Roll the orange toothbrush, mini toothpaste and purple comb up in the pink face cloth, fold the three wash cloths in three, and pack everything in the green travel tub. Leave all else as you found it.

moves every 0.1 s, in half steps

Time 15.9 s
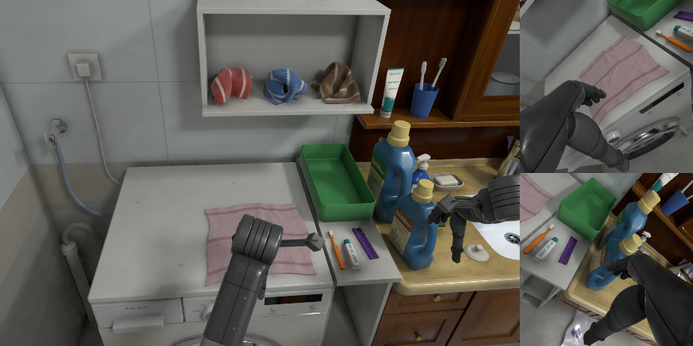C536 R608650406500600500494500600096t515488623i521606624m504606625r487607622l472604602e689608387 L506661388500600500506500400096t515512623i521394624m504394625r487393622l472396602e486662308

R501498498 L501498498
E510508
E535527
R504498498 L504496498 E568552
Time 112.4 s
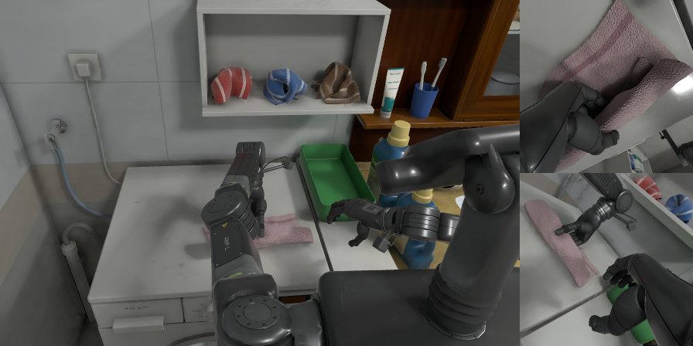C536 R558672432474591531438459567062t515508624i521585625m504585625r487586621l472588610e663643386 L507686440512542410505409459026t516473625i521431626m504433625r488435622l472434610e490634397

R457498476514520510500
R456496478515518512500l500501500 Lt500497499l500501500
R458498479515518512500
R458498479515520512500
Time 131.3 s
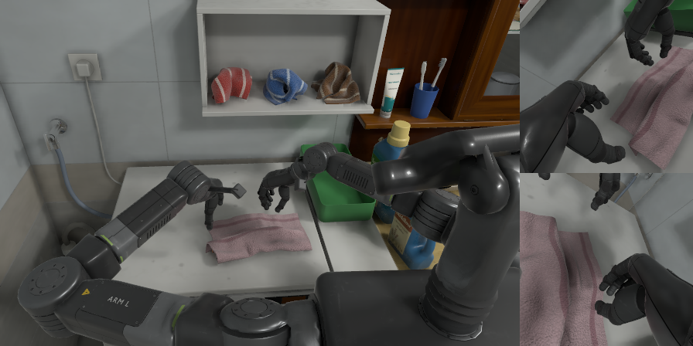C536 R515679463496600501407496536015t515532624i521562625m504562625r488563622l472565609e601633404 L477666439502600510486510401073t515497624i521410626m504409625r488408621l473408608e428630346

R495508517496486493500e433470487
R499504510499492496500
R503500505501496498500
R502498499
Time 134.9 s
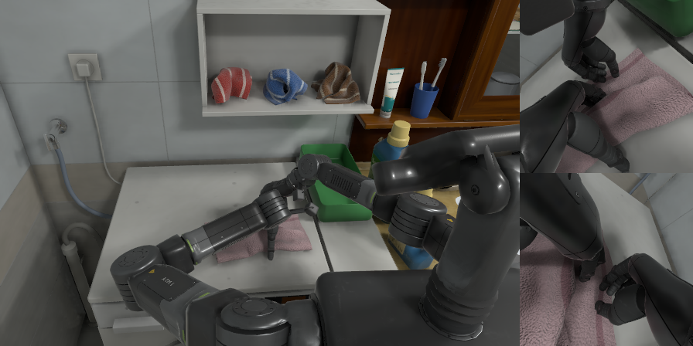C536 R515692465500600500405500530015t515531624i521562625m504562625r488563622l472565609e587633400 L511691441501600498518498402096t515512623i521394624m504394625r488394621l472395602e451648371

hold
hold
L503498497
Rm500501501 L502498494
Ri501500500 L503498488
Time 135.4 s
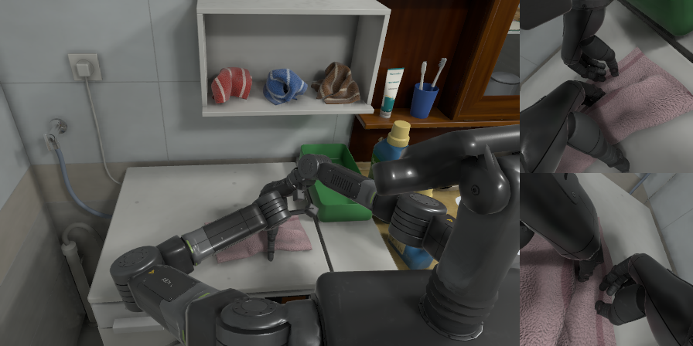C536 R516692465500600500405500530015t515532624i521562625m504562625r488563622l472565609e587633400 L511691440501600498518498402096t515512623i521394624m504394625r488394621l472395602e451649371

Rt500499500 L504496486
L504496485
Ri500501500 L504498485
L504498485
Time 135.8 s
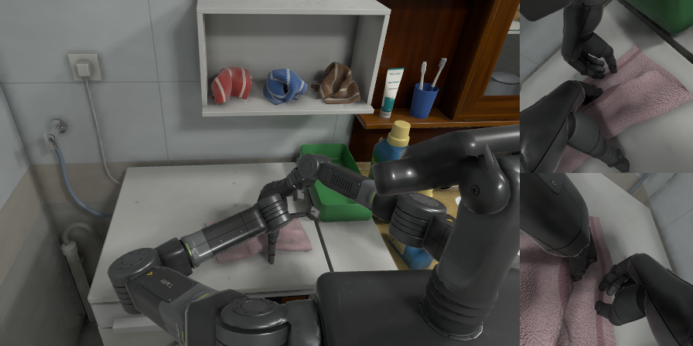C536 R515692465500600500405500530016t515531624i521562625m504562625r488563622l472565609e587633400 L512691437501600498518498402096t515512623i521394624m504394625r488394621l472395602e450649370

L504498485
L504498485
L504498485
L504498485e496494499
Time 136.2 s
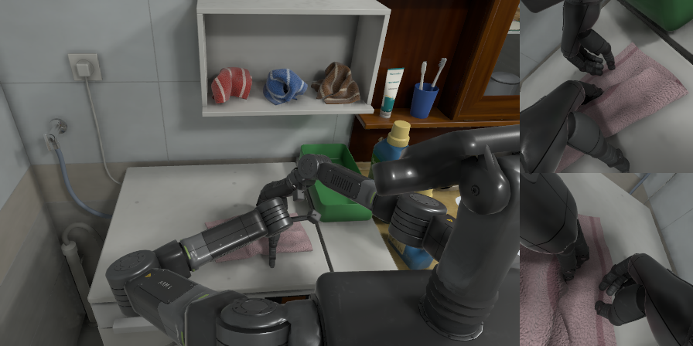C536 R515692465500600500405500530016t515531624i521562625m504562625r488563622l472565609e587633400 L512691434501600498518498402096t515512623i521394624m504394625r488394621l472395602e449649369

Rm501501500 L504496485
L503496488
L504498491
Ri499500500 L503498495
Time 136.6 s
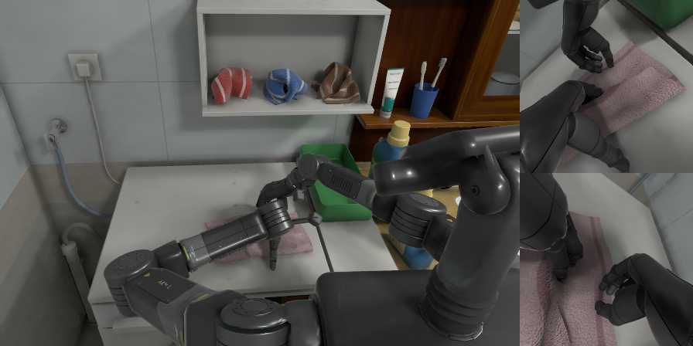C536 R515692465500600500405500530016t515531624i521562625m505563625r488563622l472565609e587633400 L513691432501600498518498402096t515512623i521394624m504394625r488394621l472395602e448649369

hold
Rm499500500
hold
hold
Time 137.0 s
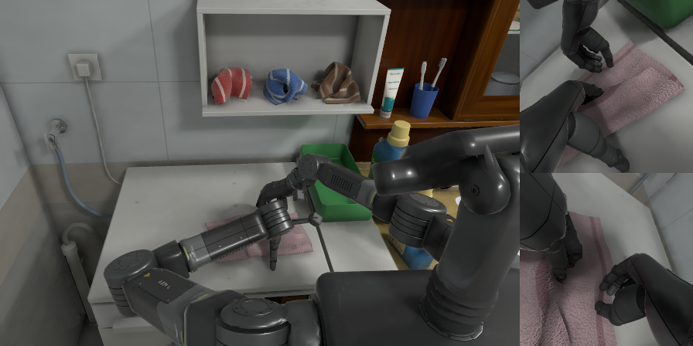C536 R515692465500600500405500530016t515531624i520562625m504562625r488563622l472565609e587633400 L513691432501600498518498402096t515512623i521394624m504394625r488394621l472395602e448649369

Ri500500501 L503498497
Ri501500501m500500501 L504498493
L503498488
L504498486
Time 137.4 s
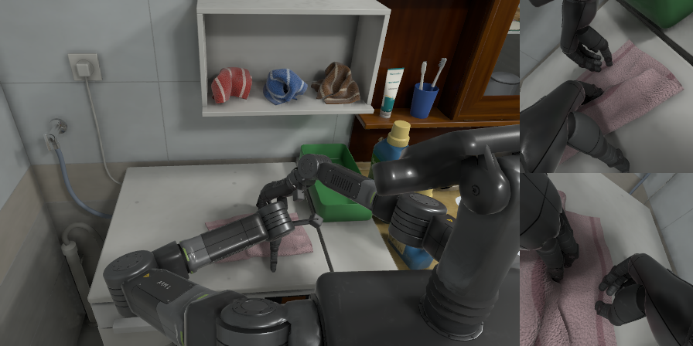C536 R515692465500600500405500530016t515531624i521562626m504562626r488563622l472565609e587633400 L513691431501600498518498402096t515512623i521394624m504394625r488394621l472395602e448649368

Ri500501500m500501500 L504498485
L504498485
L504498485
L504498485
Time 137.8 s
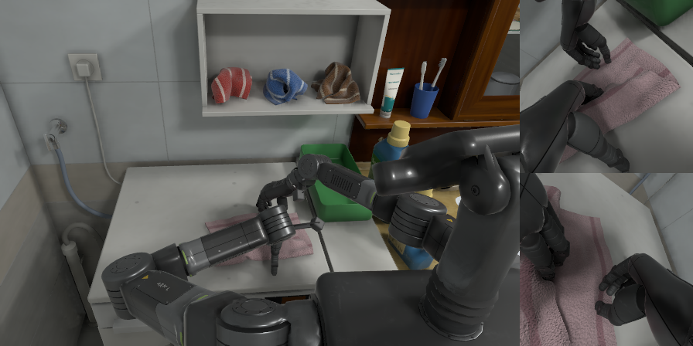C536 R515692465500600500405500530016t515531624i521562626m504562625r488563622l472565609e587633400 L513691428501600498518498402096t515512623i521394624m504394625r488393621l472395602e448649367

L504498485
Ri500501499 L504498485
L504498485
L504498485
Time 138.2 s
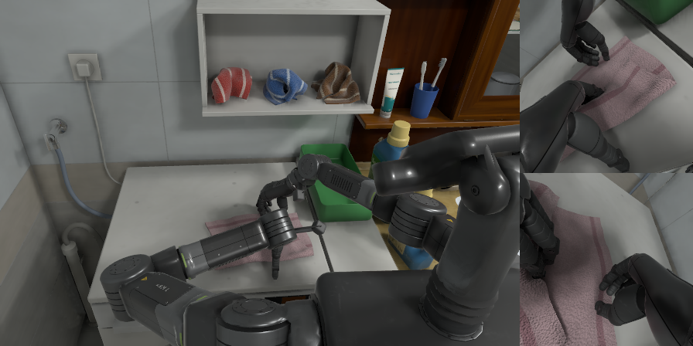C536 R515692465500600500405500530016t515531624i521563625m504562625r488563622l472565609e587633400 L514691425501600499518498402096t515512623i521394624m504394625r488393621l472395602e447650367

Rt500500501 L504498486
L503500490
Li499501500
Ri500500501 L503498497
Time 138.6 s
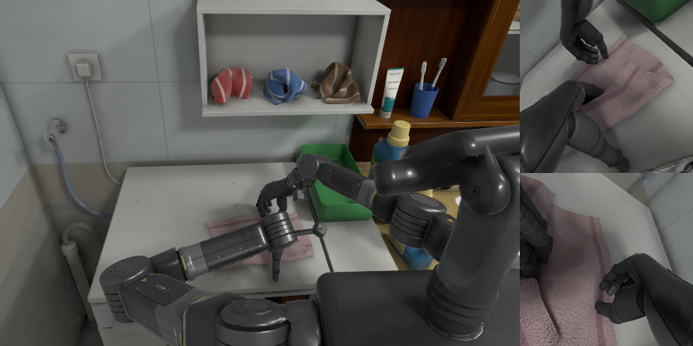C536 R516692465500600500405500530016t515532625i521563625m504563625r488563622l472565609e587633400 L514691424501600498518498402096t515512623i521394624m504394625r488393621l472395602e447650366

hold
Rt500499499 Li500501500
Li500502501
Li500504501
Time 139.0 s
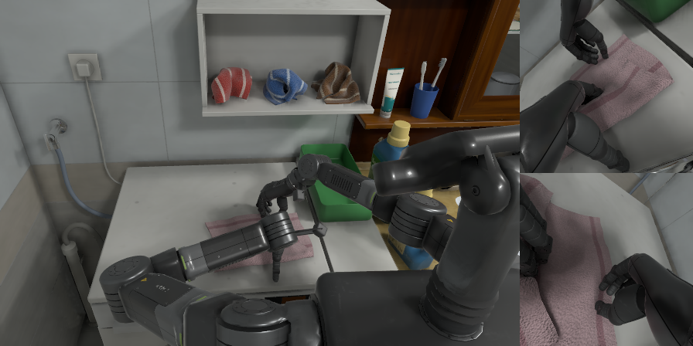C536 R516692465500600500405500530016t515531624i521562626m504563625r488563622l472565609e587633400 L514691424501600498518498402096t515512623i521395624m504394625r488393621l472395602e447650366

Li500505502
Li500506502
Li500505502
Li500505501
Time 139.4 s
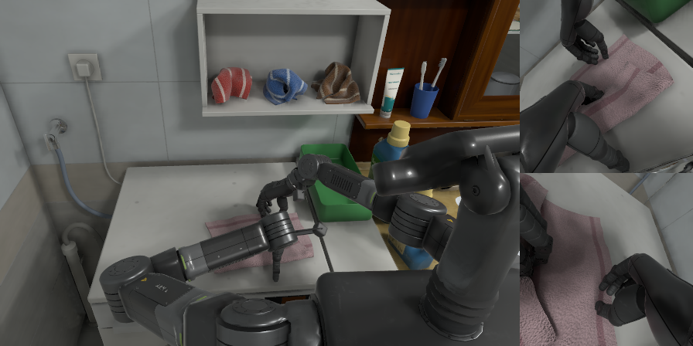C536 R515692465500600500405500530016t515531624i521562626m504563625r488563622l472565609e587633400 L514691424501600498518498402096t515512623i521401626m504394625r488393621l472395602e447650366

hold
hold
Ri500500499
Rm500500501
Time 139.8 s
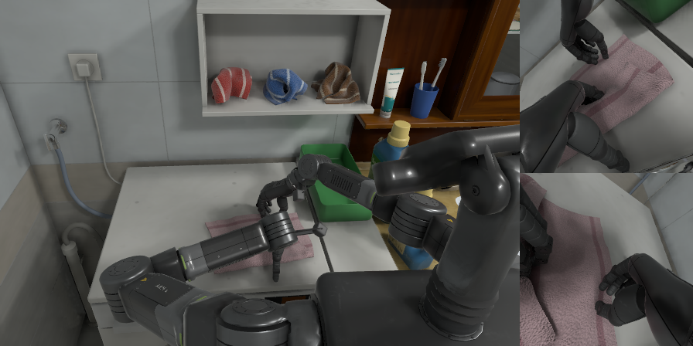C536 R515692465500600500405500530016t515531624i521562625m504563625r488563622l472565609e587633400 L514691424501600498518498402096t515512623i521403626m504394625r488393621l472395602e447650366

Rt500500501m500500501
Ri500501500
Rt500503499i500499500m500499499r500494500l500494500
Rt501508498i500497500m500497499r500493500 Li500501500
Rt501506498l500494500 Li500502501
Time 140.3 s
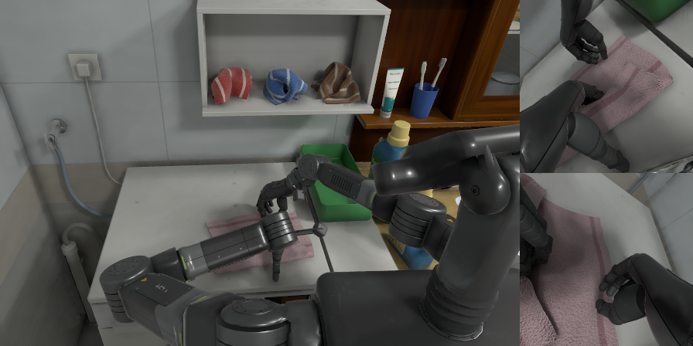C536 R516692465500600500405500530010t515535623i521561625m504560625r488558622l472560609e587633400 L514691424501600498518498402096t515512623i521403626m504394625r488393621l472395602e447650366

Rt500502500i500499500
hold
Rt499498500
Rt500498500r500499500l500499500 Li501501500
L502496501i501500500
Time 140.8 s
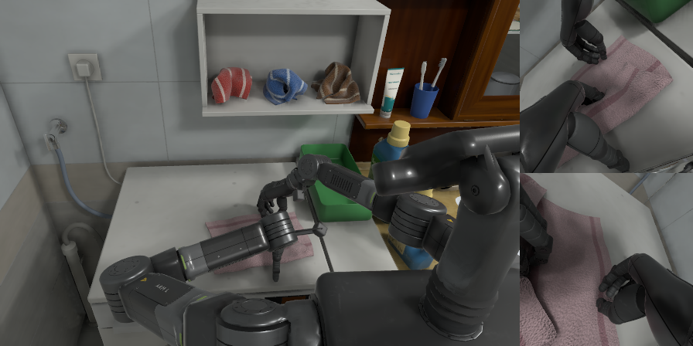C536 R515692465500600500405500530009t515536623i521560625m504559625r488556622l472558609e587633400 L514691424501600498518498402096t515512623i521404627m504394625r488393621l472395602e447650366

R505492497500502500500t500498501i500501501 L500490508i501499499
R505486497 L498480516i500498499
R505482497500504500500 L495470517i500494499
R503480497500504500500 L493462513i500492499
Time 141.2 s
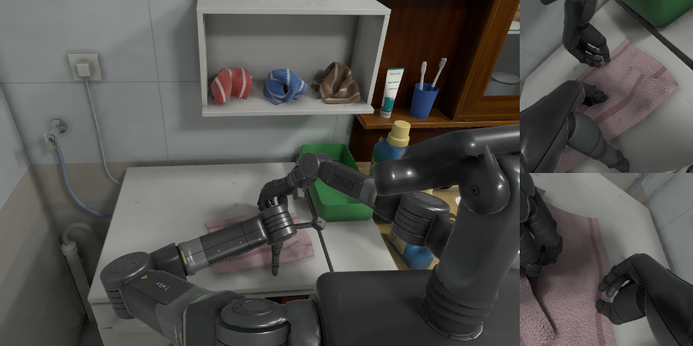C536 R516690465500600500405500532011t515534624i521561625m504559625r488555622l472557609e589633401 L514687426501600498518498402096t515512623i521401626m504394625r488393621l472395602e447648367

R505478497500504500500t500498500i500501500m500503500r500506500l500506500 L492456508i500493498
R505478497500504500500 L491456504
R505480497r500507500l500506500 L493460504
R504484499500502500500l500503500 L495470503e495480505
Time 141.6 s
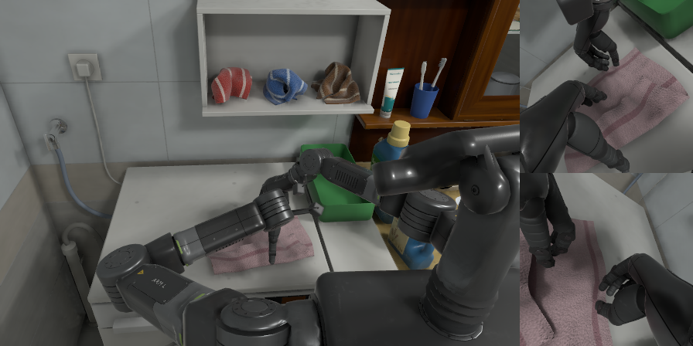C536 R516686465500600500406500534015t515532624i521562625m504562625r488561622l472563609e592631403 L511679428501600498518498402096t515512623i521398625m504394625r488393621l472395602e446645368

R502490499 L498482501
hold
hold
hold
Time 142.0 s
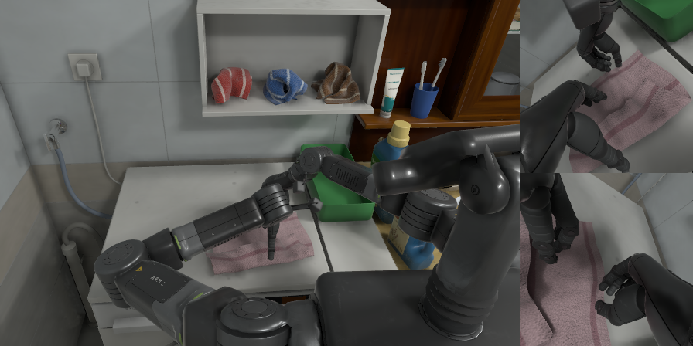C536 R516685465500600500406500535015t515532624i521562625m504562625r488563622l472564609e592630403 L511677428501600498518498402096t515512623i521398626m504394625r488393621l472395602e446643369

R503496497502502501500t500498500i500502500m500502500r500502500l500503500 L500498500t500497501i500501500m500503500r500504500l500502501
R503496497502506501500 L495498503t500491502i500506500m500509500r500509500l501507504
R507498498500510500500t500498500i500502500 L487496509500502500500t500489502i500508500m500512500r500512500l501508504
R508498500500512500500 L480496513t500489501i500506499m500512500r500512500
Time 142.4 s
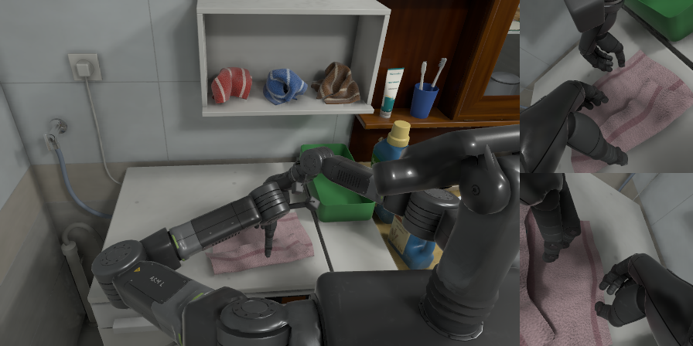C536 R517685465500600500408500540019t515530624i521564625m504564625r488565622l472567609e595631403 L509677430501600498517498401083t515503625i521406626m504403625r488404621l473402606e445642368

R508496500500516500500 L473496518502502501500t500490500i500508499m500512500r500512500l500508503
R509496498499520502500 L468496521502502501500t500491499i500510499m500512500r500512500l500507503
R511496499499522502500e521488507 L465496522t500491500i500511500m500512500r500512500l500508503
R510496501500522500500 L467496523500504500500t500490500i500512500m500512500r500512500l500511501
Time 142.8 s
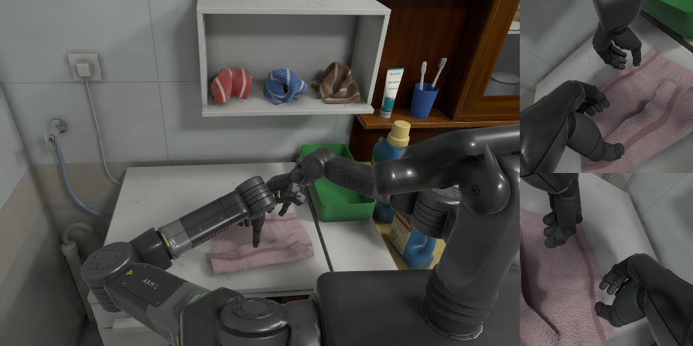C536 R518685466499600500415500552019t515530624i521564625m504564625r488565622l472567609e599630405 L502677435501600499516499401059t515492625i521418625m504418625r488418621l473411609e442641365

R510494501500520500500 L467494523502504501500t500489500i500512500m500512500r500512500l500513501
R511498499500522500500 L465494524t500491500i500512500m500512500r500512500l500511500
R511496499500522500500 L465496522502502501500t500491500i500512500m500512500r500511500l500510500
R510496501500520500500 L465496522502504501500t500490500i500505500m500506500r500505500l500510500
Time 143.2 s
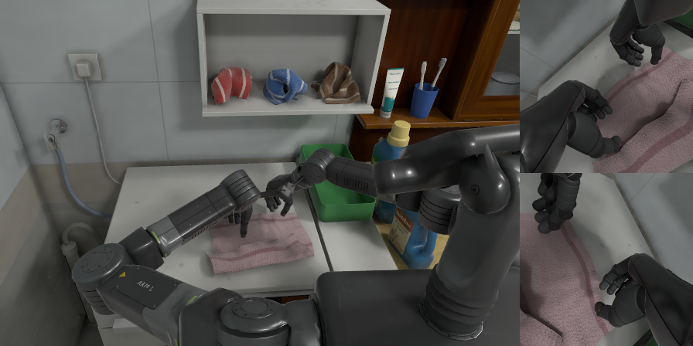C536 R520685466500600500424500565019t515530624i521564625m504564625r488565622l472567609e602627405 L494676440500600500513499401033t515481625i521432626m504432626r488433622l473426610e439639363

R510494501500520500500 L467498523t500489500i500505500m500505500r500504500l500509500
R508496500500522500500 L471498524500502500500t500498499m500502499
R508496500500522500500 L473500526500502500500t500495498i500506499m500504499
R511496499500522500500 L476504529502504501500t500499500i500501500m500501500
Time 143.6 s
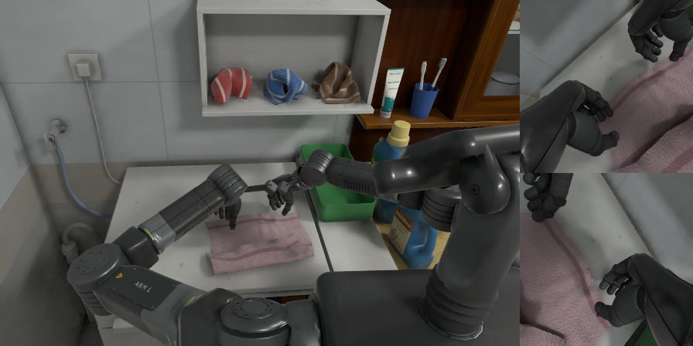C536 R522684467500600500435500576019t515530624i521564625m504564625r488565622l472567609e603626406 L487677445500600499511499401022t515473624i521437625m504436625r488435622l473433610e438638361

R511496499500522500500 L479510532t500494499i500502499m500501500
R510496501500522500500 L483512533t500492499i500502499m500501500
R510496501500520500500 L485514533500502500500t500501500i500499500m500499500
R511498499500520500500 L487514534t500501501
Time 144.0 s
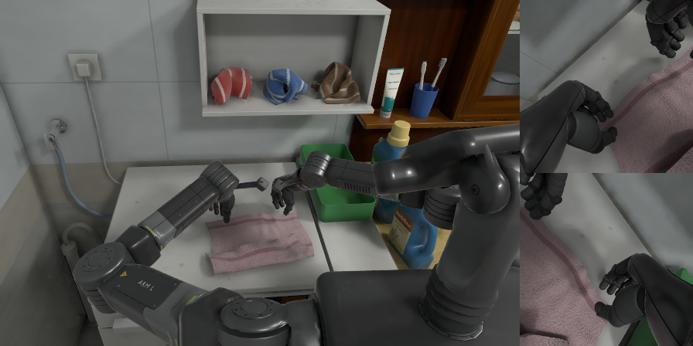C536 R523684467500600500448500585019t515530624i521564625m504564625r488565622l472567609e604624406 L483680453501600499509499400017t515469623i521438625m504436625r488435622l473433610e440639363

R511498499500522500500 L487516534502502501500
R508496500500520500500 L488514532
R508494500500518500500 L489514528
R509496498500516500500 L492510525e511498515
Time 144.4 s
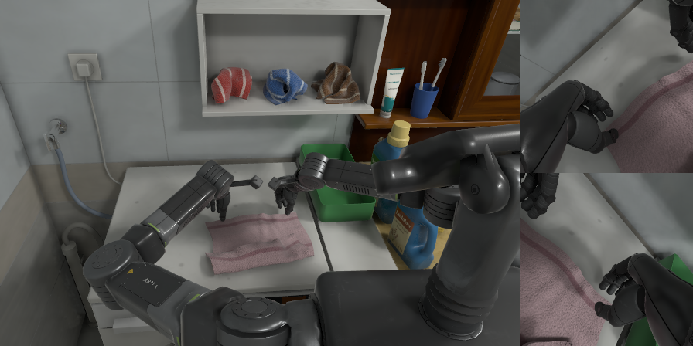C536 R525684468500600500461500592019t515530624i521564625m504564625r488565622l472567609e604624406 L480684460500600500508500400020t515470624i521436625m504435625r488435622l473433610e443641366

R507496498502510501500 L495506517500502500500
R504498499500506500500 L497502510
L499500502
hold
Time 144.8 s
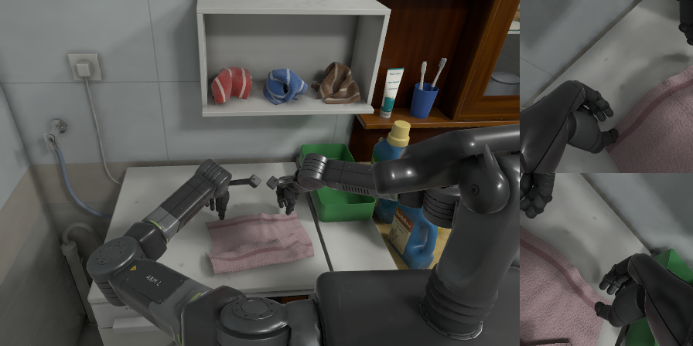C536 R525684468500600500465500594019t515530624i521564625m504564625r488565622l472567609e603623406 L479684462500600500508500400020t515470624i521436625m504435625r488435622l473433610e444640368

hold
R501504498 L503504497
R502510501e492518498 L503510497499498502500
R503518503498502499500e489526495 L501516496498498501500
R503520503496502499500e485526494 L501520496496498499500
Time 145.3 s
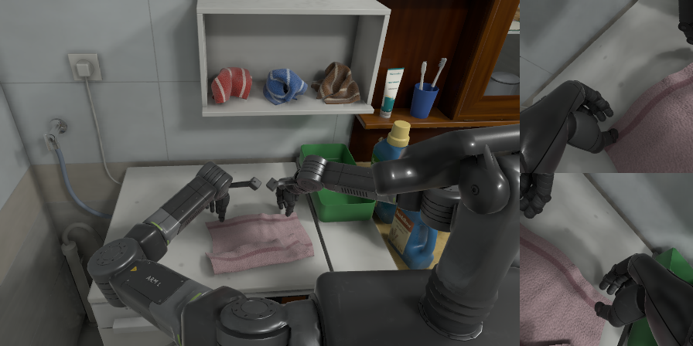C536 R525686468500600499465501594019t515530624i521564625m504564625r488565622l472567609e602626406 L479687462500600499508499400020t515470624i521436625m504435625r488435622l473433610e444641368

R503522503 L503522495496498499500
R503522503498502499500 L503520495498496499500
R503518503498502499500 L503516495498498499500
R501514502498502499500 L501514496498498501500
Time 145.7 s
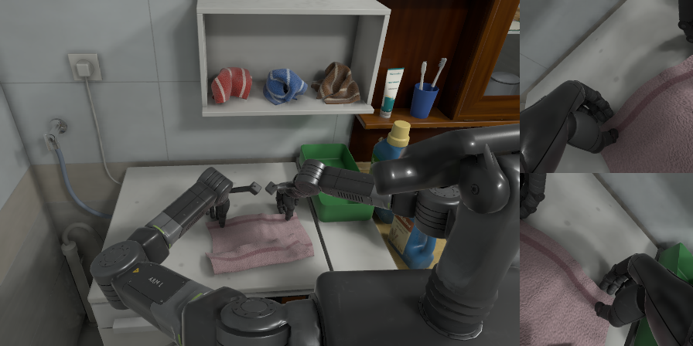C536 R526691469501600497466503594019t515530624i521564625m504564625r488565622l472567609e600630405 L479692461501600497510497401020t515470624i521436625m504435625r488435622l473433610e445643368

hold
L501504496t500501500
hold
Ri500501500
Rt500502500i500498500m500498500r500497500l500497500 Lt500498500i500501500m500503500r500503500l500504500
